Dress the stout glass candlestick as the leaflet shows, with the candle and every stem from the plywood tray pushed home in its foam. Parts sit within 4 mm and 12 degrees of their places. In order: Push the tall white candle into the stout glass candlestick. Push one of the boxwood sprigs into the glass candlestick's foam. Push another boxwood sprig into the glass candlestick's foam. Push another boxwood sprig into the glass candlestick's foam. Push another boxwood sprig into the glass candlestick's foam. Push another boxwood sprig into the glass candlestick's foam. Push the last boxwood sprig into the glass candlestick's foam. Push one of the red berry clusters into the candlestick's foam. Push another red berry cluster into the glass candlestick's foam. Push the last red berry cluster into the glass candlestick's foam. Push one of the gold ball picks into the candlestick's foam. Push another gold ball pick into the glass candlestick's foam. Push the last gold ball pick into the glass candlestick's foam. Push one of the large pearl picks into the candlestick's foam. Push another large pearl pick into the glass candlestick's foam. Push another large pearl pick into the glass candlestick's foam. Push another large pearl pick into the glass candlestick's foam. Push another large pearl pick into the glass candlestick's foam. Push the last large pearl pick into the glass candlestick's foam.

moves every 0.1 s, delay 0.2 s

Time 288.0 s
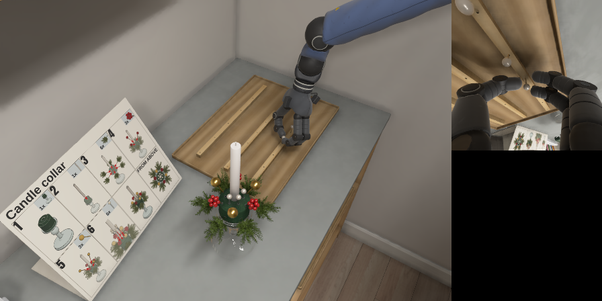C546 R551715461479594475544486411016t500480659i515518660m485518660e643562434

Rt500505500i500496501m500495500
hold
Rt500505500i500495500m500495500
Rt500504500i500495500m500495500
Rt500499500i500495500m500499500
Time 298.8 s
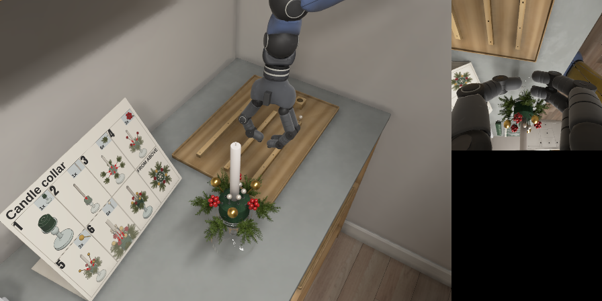C546 R531676422493596472588493454016t500480659i515518660m485518660e633541436

R528525549499505499500
R527525549500505500500
R527526549501504500500
R526526549501503500500e493514500
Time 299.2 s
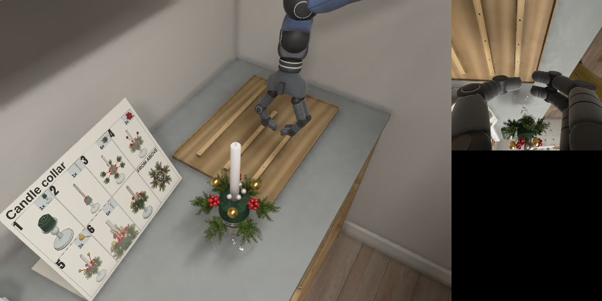C546 R543687443492595469585490449015t500480659i515518660m485518660e638545436

R525527548502503500500
R523525544e491523499
R521522538502501500500e489524499
R516518528e488520498
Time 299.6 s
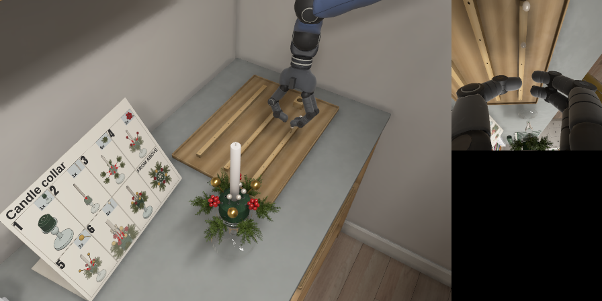C546 R555699465491595470583490445015t500480659i515518660m485518660e637551436

R510512517
R504505507
R501500501
hold
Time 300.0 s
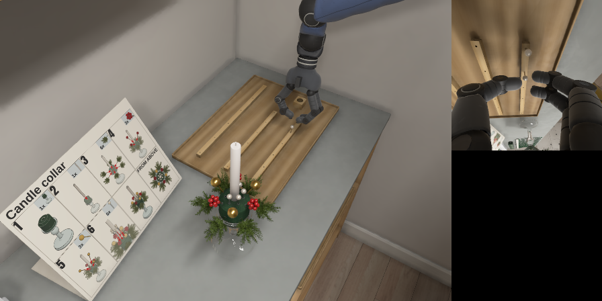C546 R561706476491595470583491444015t500480659i515518660m485518660e634558435

hold
R499500498500501499500
R498504497
R498509495500500498500
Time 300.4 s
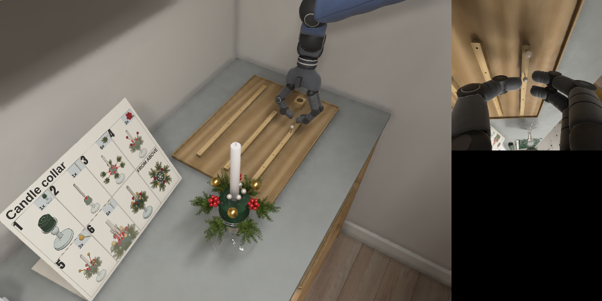C546 R561706476491595471583491444015t500480659i515518660m485518660e634559435

R498513493500500498500
R498513493
R499510494500500499500
R500506496
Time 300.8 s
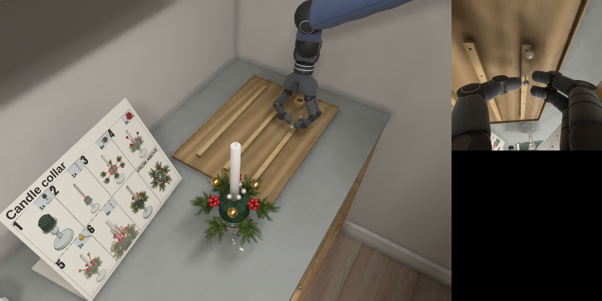C546 R560712475493595471582489444015t500480659i515518660m485518660e631561435

R500502497
hold
hold
R500498499
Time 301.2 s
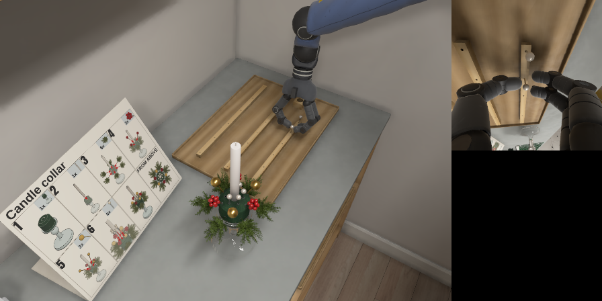C546 R560715474494595470582488444015t500480659i515518660m485518660e629564435

hold
Rt500504500i500496500m500496500
Rt500505500i500495500m500495500
Rt500505500i500495500m500495500
Rt500504500i500495500m500495500
Rt500499500i500495500m500499500
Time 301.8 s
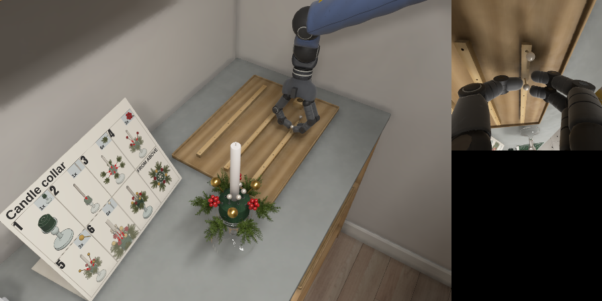C546 R559715474494595470582488444010t500483659i515516660m485515660e629564435

Ri500495500
Rt500500499i500500499m500498499
Rt500503498i500500499m500497499
Rt500504498i500500499
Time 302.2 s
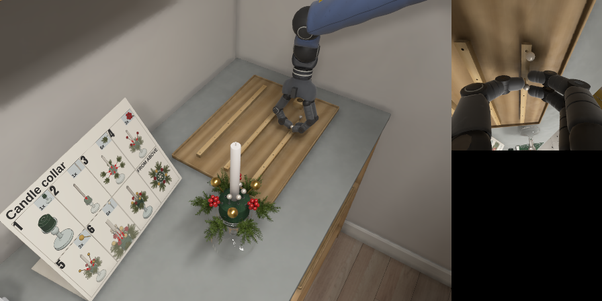C546 R559714474494595470582488444005t500484659i515510660m485513661e629564435

R500496498
R500494498
R501489499
R501486499
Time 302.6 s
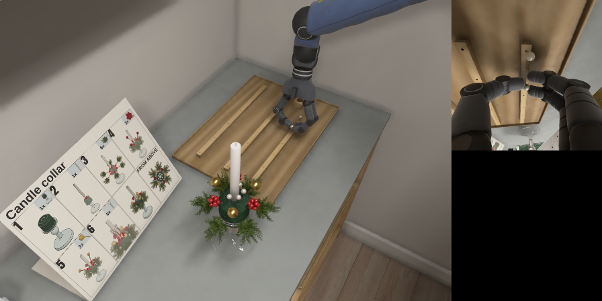C546 R559714474494595470582488444004t500485658i515510659m485513661e629563435

R501482499
R501481498
R500483498
R500488498
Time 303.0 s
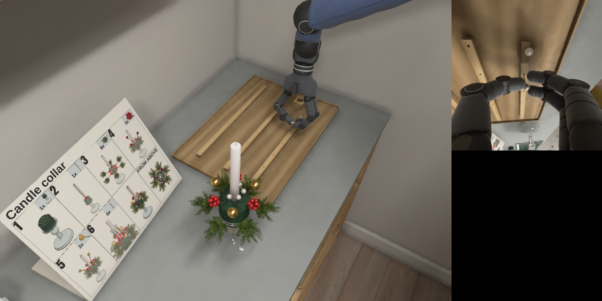C546 R560709474494595471582488444003t500485658i515509659m485513661e631561435

R500493498t500502500m500497498
hold
hold
hold
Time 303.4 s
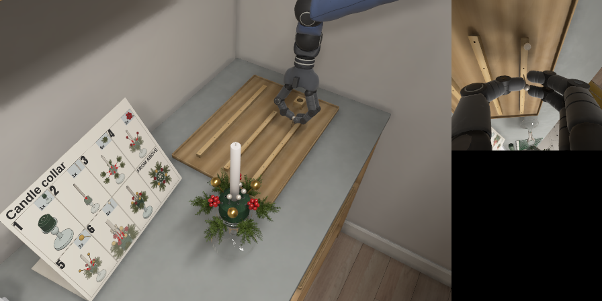C546 R559705474494595471582488444003t500486658i515509659m485513661e633558435

R497491493500499500500
R492483487500498500500
R486476480500494501500
R482472474500490501500
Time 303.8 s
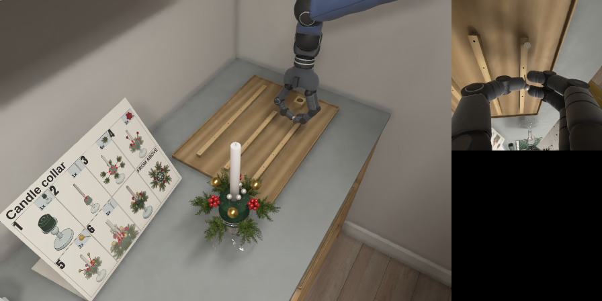C546 R559704473494595470582488444003t500486659i515509659m485513660e633557435

R478468469500485502500e487481501
R475466466500480502500e483485501
R474466465500477502500e481490500
R474468465499476502500e476489500
